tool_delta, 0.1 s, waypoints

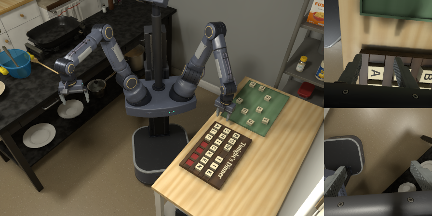R -465 1039 1062, 0 100 0, -99 0 -12, 110. L 336 1258 1136, 0 100 0, 80 0 -60, 54. Base. Camera 1338, -1 72 69, 100 2 0

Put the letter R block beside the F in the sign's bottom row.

R500500500500500500500 L618500500500500501500 B500500500
